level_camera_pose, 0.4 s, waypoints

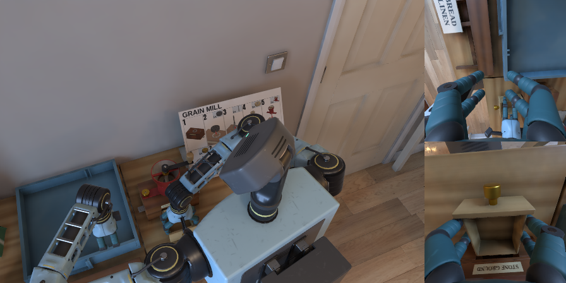R -94 1224 633, -4 100 7, -95 -2 -32, 82, tips 19 -50 130, 19 48 131, -19 50 131, -19 -49 132. L -290 1065 505, 0 100 0, -29 0 96, 36, tips 19 27 131, 19 -26 131, -19 -26 131, -19 26 131. Base. Camera 1274, 1 77 64, 100 -2 0
R476806408496600507405498468082t500500500i500500500m500500500r500500500 L428766376500600500471500596036t500500500i500500500m500500500r500500500 B500500500

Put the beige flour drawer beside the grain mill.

R475805410496600508405498468067t500538496i500447487m500447488r500552488 L428766376500600500471500596037i500500501
